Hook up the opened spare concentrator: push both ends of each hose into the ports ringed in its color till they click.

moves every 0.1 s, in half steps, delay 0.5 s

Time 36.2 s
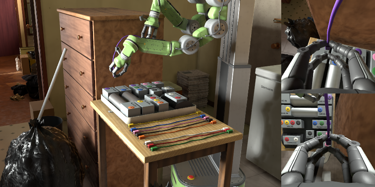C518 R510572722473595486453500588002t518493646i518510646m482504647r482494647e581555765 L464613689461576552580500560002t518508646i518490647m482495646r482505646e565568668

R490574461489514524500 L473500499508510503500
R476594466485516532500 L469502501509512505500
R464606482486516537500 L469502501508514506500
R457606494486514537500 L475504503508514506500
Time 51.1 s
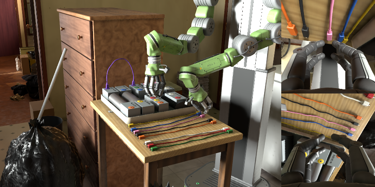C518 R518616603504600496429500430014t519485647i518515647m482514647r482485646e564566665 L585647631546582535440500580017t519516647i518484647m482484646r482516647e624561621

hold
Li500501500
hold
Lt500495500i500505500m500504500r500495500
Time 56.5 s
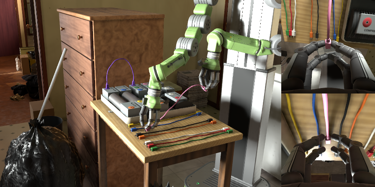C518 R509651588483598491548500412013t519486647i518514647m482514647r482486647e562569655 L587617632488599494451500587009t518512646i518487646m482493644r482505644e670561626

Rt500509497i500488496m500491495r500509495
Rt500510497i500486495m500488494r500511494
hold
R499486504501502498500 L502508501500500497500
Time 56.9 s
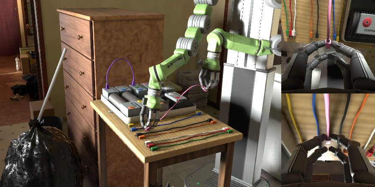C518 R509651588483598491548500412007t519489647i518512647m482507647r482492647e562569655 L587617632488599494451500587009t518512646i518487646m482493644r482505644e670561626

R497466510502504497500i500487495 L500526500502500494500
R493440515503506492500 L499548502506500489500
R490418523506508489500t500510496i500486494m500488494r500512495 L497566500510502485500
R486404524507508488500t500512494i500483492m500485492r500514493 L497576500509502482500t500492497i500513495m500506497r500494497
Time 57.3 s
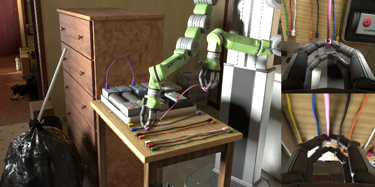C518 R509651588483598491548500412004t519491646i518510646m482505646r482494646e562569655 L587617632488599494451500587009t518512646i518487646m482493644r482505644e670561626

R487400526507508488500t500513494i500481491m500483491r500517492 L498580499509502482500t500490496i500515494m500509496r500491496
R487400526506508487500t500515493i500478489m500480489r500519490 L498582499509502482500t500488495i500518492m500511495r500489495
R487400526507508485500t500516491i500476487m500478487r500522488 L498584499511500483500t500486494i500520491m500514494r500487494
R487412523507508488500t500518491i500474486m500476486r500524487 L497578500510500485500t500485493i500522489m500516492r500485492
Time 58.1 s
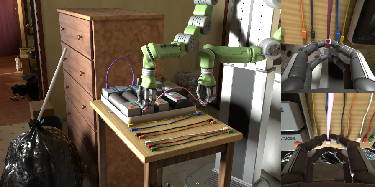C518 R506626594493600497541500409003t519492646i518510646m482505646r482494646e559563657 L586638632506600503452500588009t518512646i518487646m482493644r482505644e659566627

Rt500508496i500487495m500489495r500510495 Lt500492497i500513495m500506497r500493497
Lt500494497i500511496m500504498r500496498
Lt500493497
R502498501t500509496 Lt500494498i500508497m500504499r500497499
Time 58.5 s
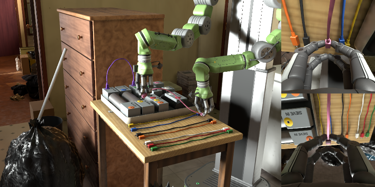C518 R504613598499600499537500407002t519492646i518510646m482505646r482495646e555557656 L586652631515599508453500588008t518511646i518487646m482494644r482505644e651570627

Lt500498499i500503499m500502499r500498499
L500500500t500501500i500499500m500499500r500499500
L500498500i500499500r500501500
L500498500t500502500i500498500m500498500r500502500
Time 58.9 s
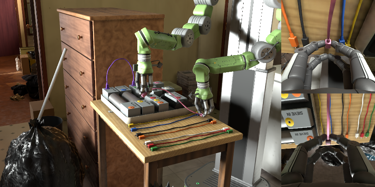C518 R504612598500600500537500407003t519491647i518510647m482505646r482494646e555557656 L586652631514599508453500588009t518512646i518487646m482493644r482505644e651570627

L498498499t500502500i500498500m500498500r500503500
L498498499t500502500i500498500m500498500
L492496497m500496501r500506501
L488492493t500501500m500495501r500507501
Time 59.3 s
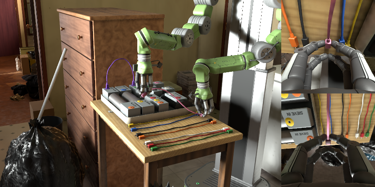C518 R504612598500600500537500407003t519491647i518510647m482505646r482494646e555557656 L586652631514599508453500588011t518513646i518486646m482492644r482506644e651570627

L491494495498498499500t500501500m500495502r500507502
Lm500496501
L502500501500500500500m500497501r500503501
hold
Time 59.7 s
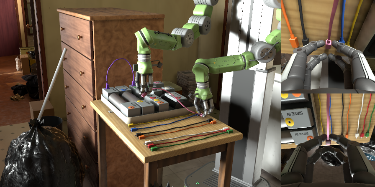C518 R504612598500600500537500407003t519491647i518510647m482505646r482494646e555557656 L585652631514599508453500588016t518516646i518484646m482490644r482508644e651570627

hold
Lt500498500i500503500m500502500r500498500
L500498503t500495500i500505500m500504500r500496500
hold
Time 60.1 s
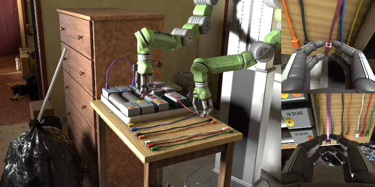C518 R504612598500600500537500407003t519491647i518510647m482505646r482494646e555557656 L583651630515599508452500588017t518517646i518483646m482485646r482515646e649569627

Lt500495500i500505500m500504500r500496500
L502500501t500495500i500505500m500504500r500496500
Lt500495500i500505500m500504500r500496500
Lt500501500i500501500m500504500r500496500
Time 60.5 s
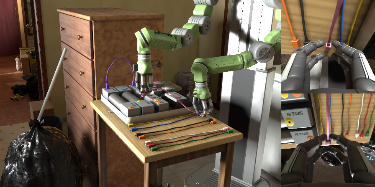C518 R504612598500600500537500407003t519491647i518510647m482505646r482494646e555557656 L583651630515599508453500588017t518517646i518483646m482484646r482516646e649570627

Li500500499m500504500r500496500
Lt500501499m500504500r500495500
Lm500504500
Lm500505500r500495500
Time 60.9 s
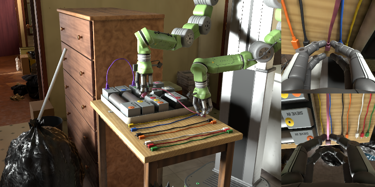C518 R504612598500600500537500407003t519491647i518510647m482505646r482494646e555557656 L583651630515599508452500588006t518511647i518489647m482488646r482512646e649569627

L502496501499500502500m500503500r500497500
L503482500493500512500t500494497i500510496m500510495r500490495
R502498501501502498500 L503464500487500523500t500487494i500519491m500520489r500480489
R502502501502512497500 L504446495483506535500t500482491i500526486m500526483r500473483
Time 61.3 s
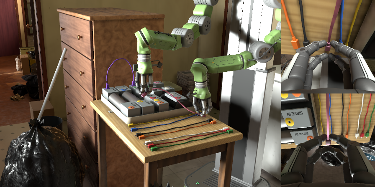C518 R504612598500600500537500407003t519491647i518510647m482505646r482494646e555557656 L583651630515599508453500588007t518512647i518489647m482493646r482507647e649569627

R504506501502524494500 L503436490481514541500t500483492i500524487m500525484r500474484e592498496
R506514502502540491500 L504444482483524538500m500525485e582500496
R506516502501552488500 L500458477488532529500e562500498
R508520503501558486500t500510496i500486494m500488494r500512494 L495468473493534522500e547498502
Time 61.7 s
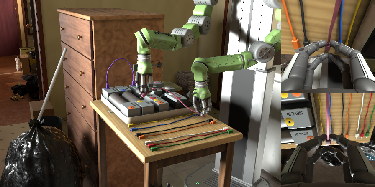C518 R504612598500600500537500407003t519491647i518510647m482505646r482494646e555557656 L583650630512599506452500588005t518511646i518490646m482494647r482506648e651569627

R512522507500558484500t500512495i500483493m500485493r500515493 L492472471494534521500e539500505
R517520508497558485500t500514494i500481491m500483491r500517492 L488472470494534521500e531502509
R525520510496558486500t500515493i500478489m500480489r500519490 L485472470495534519500
R530518511496558486500t500517491i500476487m500478487r500522488 L481474470498534519500
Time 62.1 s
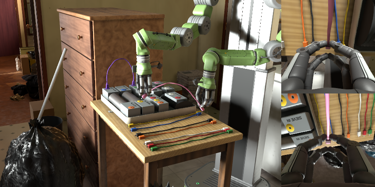C518 R504614598504600501522500402003t519491647i518510647m482505646r482494646e553555655 L583639628486599494461500592002t518509645i518491646m482495646r482505646e668569627

R533518513493558487500t500515493i500478489m500480489r500519490 L479476468500534520500
R536516513490560487500t500510496i500486494m500488495r500512495 L474478465500534520500
R540516514490560487500t500509496i500487494m500489495r500510495 L470478464501534518500
R541512512490558487500e544532547 L468480462502534517500
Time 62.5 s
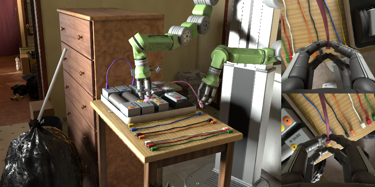C518 R507618599514599497481500402003t519491647i518510647m482505646r482494646e551554656 L580633622470595495484500599002t518509645i518491646m482495646r482505646e676568628

R544510515489556489500r500511495e553534552 L467482461502534517500
R547506514487556490500e561532558 L465486460503534515500
R549502516486558492500t500510495i500485493m500487493r500512494e569528562 L461486459503534515500
R552498515487558494500t500509496i500486494m500488494r500511495e573524565 L459490458506534515500
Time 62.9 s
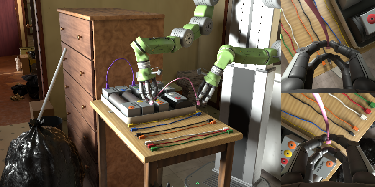C518 R513622600520597485442499418002t519491647i518510647m482505646r482494646e556558664 L575628615457590504508500600002t518509645i518491646m482495646r482505646e677569631

R553494516485558496500t500511495i500484493m500486493r500514494e578520566 L458492457506534515500
R552488515485558496500t500509496i500487494m500489495r500511495e576514568 L459492455507534513500
R552486515484556498500t500511495i500484493m500486493r500514493e574512568 L459494455507532511500e456498465
R541484512487546500500t500509496i500486494m500489495r500511495 L464496462505526509500
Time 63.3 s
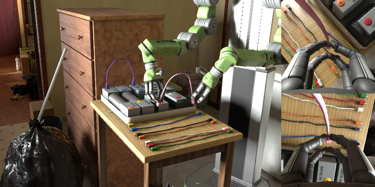C518 R522624603518594470414500448003t519491647i518510647m482505646r482494646e567565675 L568624608449584517532500595002t518509645i518491646m482495646r482505646e669572631

R531486509490534500500t500511495i500484493m500486493r500514493 L474498472505520507500
R516490505496518499500t500509496i500487494m500489495r500511495 L486498486
R508498503
L502500501
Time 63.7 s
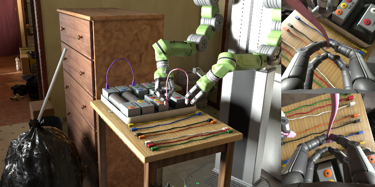C518 R532623605505589455401500488003t519491647i518510647m482505646r482494646e582569689 L559622599447578534554500584002t518509645i518491646m482495646r482505646e655573623

hold
R502498501 L502498501500500500500
hold
hold
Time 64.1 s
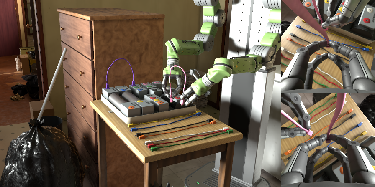C518 R538620607493586449401500513003t519491647i518510647m482505646r482494646e592569698 L553622593448573544565500576002t518509645i518491646m482495646r482505646e645572614

R500500500 L502500501
R502500501
hold
hold
hold
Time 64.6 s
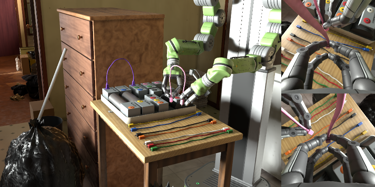C518 R538620607493586449401500513003t519491647i518510647m482505646r482494646e592569698 L553622593449573544565500576002t518509645i518491646m482495646r482505646e645572614

B499499497
B497497489
B494494476
B491491462
R501498506 B488487450
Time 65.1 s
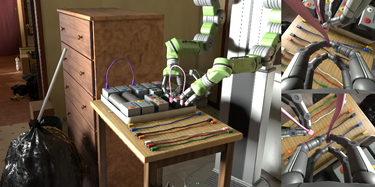C518 R538620607493586449401500513003t519491647i518510647m482505646r482494646e592569698 L553622593449573544565500576002t518509645i518491646m482495646r482505646e645572614

B485485440
B482483432
B480482426
B479481421
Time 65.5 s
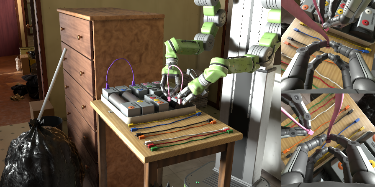C518 R535621613491586450402500518003t519491647i518510647m482505646r482494646e592569701 L550622598450573547568500573002t518509645i518491646m482495646r482505646e643572616

B479481419
B479481419
B480481422
B481482426
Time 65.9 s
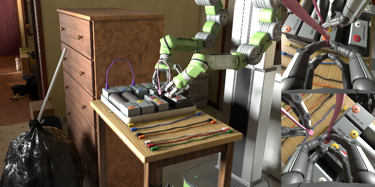C518 R526621642482586452406500535003t519491647i518510647m482505646r482494646e597569717 L538622625460573554580500560002t518509645i518491646m482495646r482505646e634572624

B483484433
B485486442
B488488453
B491491464
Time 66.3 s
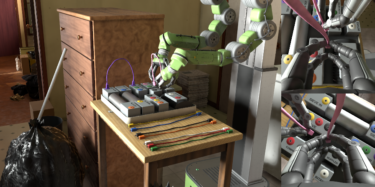C518 R522620681472586457417500555003t519491647i518510647m482505646r482494646e608569737 L530622662473574562592500540002t518509645i518491646m482495646r482505646e623572639

B494494477
B498498490
hold
hold
